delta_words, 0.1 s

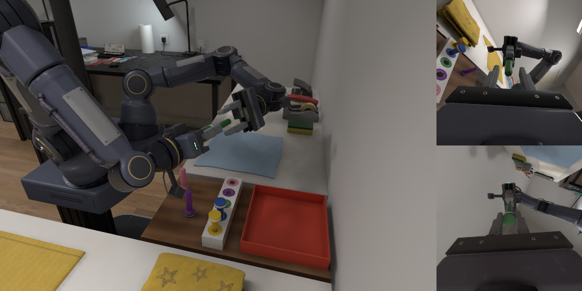R -17 310 598, 64 2 77, -70 42 58, 27. L 19 311 646, -64 0 -77, -32 -91 27, 44. Base. Camera 529, 0 51 86, 100 1 0

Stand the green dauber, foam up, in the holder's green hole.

R left 9 down 2 near 13 tipnear 5 tipleft 4 close 27 L right 12 away 14 tipaway 1 tipright 1 B500500500
